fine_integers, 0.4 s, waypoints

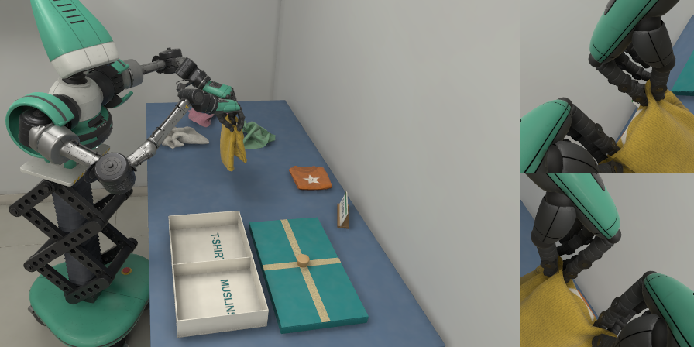R 567 100 293, 30 22 -93, 54 76 36, 1, tips 16 38 125, 22 53 127, 4 54 125, -13 47 121, -28 49 109. L 528 184 292, 36 8 -93, -93 15 -34, 2, tips 16 -37 124, 22 -54 127, 3 -54 126, -12 -43 119, -27 -49 109. Base. Camera 909 -1297 990, -14 84 -52, 98 21 7
56692,10038,29309,9041,27358,4575,100,1567,3784,12469,2165,5342,12657,392,5426,12543,-1285,4748,12124,-2782,4915,10874,52848,18387,29178,-18451,21069,-2513,198,1600,-3717,12448,2186,-5382,12669,328,-5449,12577,-1187,-4252,11946,-2720,-4918,10874,0,0,0

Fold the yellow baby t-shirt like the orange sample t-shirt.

56731,9824,29331,9045,27360,4604,0,2114,7989,10044,1843,2530,11295,476,4256,11921,-1279,4725,12113,-2778,4919,10873,52857,18240,29206,-18439,21061,-2472,0,2097,-7841,10080,1838,-2614,11295,483,-4216,11928,-1178,-4205,11860,-2705,-4997,10871,45,20,-7
